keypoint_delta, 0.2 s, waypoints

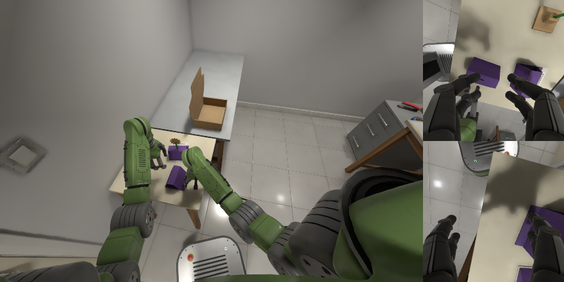R -69 808 334, 3 100 0, -100 3 -6, 126, tips 18 -74 147, 18 70 148, -18 73 147, -18 -74 147. L -250 684 392, 8 100 4, -13 -3 99, 47, tips 18 32 147, 18 -31 147, -18 -31 147, -18 31 146. Base. Camera 853, 0 80 60, 100 0 0

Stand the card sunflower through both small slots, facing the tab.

R503481498491502535503497468t500500500i500503499m500500500r500500500 L472468517485499497509500521t500496500i500503500m500503500r500497500 B500500500
